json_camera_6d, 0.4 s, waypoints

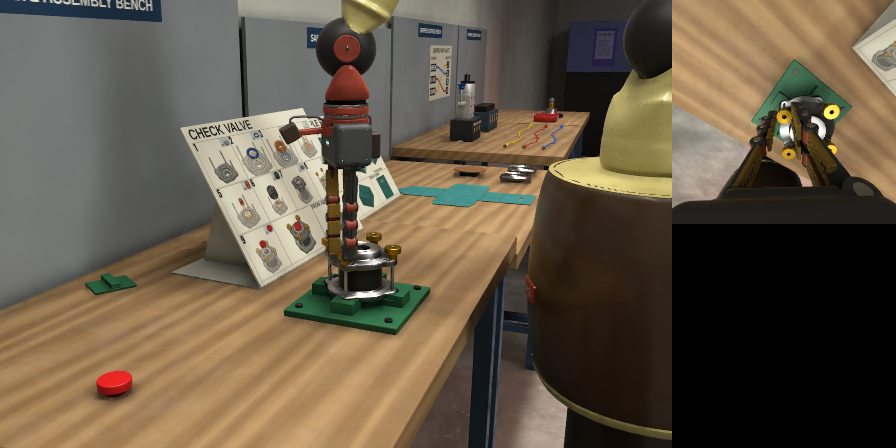R 14 29 953, 0 97 25, -26 -25 93, 23. Base. Camera 390, 0 -97 -26
{"arm": {"position": [0.014, 0.029, 0.953], "rotation": [-0.966, 0.069, -0.251, -0.260, -0.245, 0.934], "gripper": 0.023}, "base": [0.000, 0.000, 0.000]}

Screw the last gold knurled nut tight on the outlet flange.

{"arm": {"position": [0.015, 0.028, 0.955], "rotation": [-0.965, 0.067, -0.255, -0.263, -0.249, 0.932], "gripper": 0.034}, "base": [0.001, 0.000, 0.000]}
